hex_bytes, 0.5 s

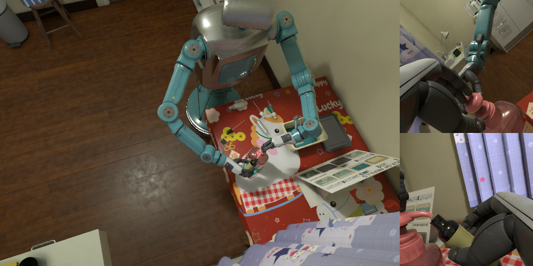R 285 1221 321, 88 45 18, 35 -32 -88, 30, tips 16 24 125, 21 68 126, 4 69 125. L 363 1155 394, -33 94 -12, 88 35 32, 38, tips 15 -19 125, 21 -75 125, 5 -70 125. Base. Camera 2061, 3 93 38, 100 -3 0

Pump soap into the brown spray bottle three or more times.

7947E5838800800800D928008008008008008008008008008128508D68008008009288008008008008008007FC7C4804800800800
